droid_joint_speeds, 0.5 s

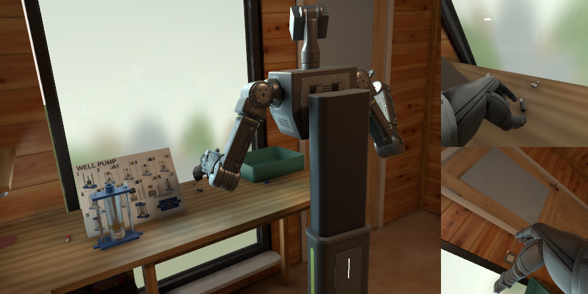R joints -12 25 58 131 77 -56 77, 400 -434 471, 75 65 12, 66 -74 -16, 81, tips 13 -10 103, 18 89 104, 3 90 105, -11 90 102, -24 88 86. L joints -7 29 -6 104 2 -48 86, 502 310 89, 45 -37 -81, -62 -78 1, 18, tips 12 -18 104, 13 -61 105, 5 -37 63, -8 -34 56, -18 -33 50. Torso joints 903. Base. Camera -1014 732 656, 91 -31 -26, -34 -94 -8

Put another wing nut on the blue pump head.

[0.00, 0.00, 0.01, 0.00, 0.01, 0.00, 0.00, 0.00, 0.000, 0.000, 0.000, 0.000, 0.000, 0.000, 0.000, 0.000, 0.000, 0.000, 0.000, 0.000, 0.000, 0.000, 0.000, 0.68, -0.06, -0.24, -1.05, 0.31, 0.50, -0.26, 0.78, 0.000, 0.000, 0.000, 0.000, 0.000, 0.000, 0.000, 0.000, 0.000, 0.000, 0.000, 0.000, 0.000, 0.000, 0.000, 0.000, 0.000, 0.000, 0.000]
